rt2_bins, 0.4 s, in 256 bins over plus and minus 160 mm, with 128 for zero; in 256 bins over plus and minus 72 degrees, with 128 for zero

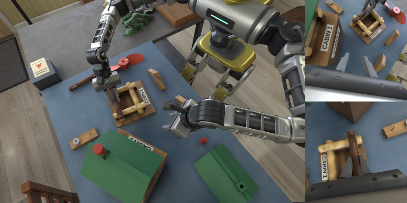R 543 -164 66, 19 51 -84, 94 -35 0, 23. L 482 112 185, 13 -48 -87, -97 -26 0, 42. Base. Camera 673 261 771, -31 -37 -88, -72 69 -4

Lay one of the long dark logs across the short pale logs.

0 128 128 127 128 128 128 158 128 128 128 128 128 128 158 128 128 128
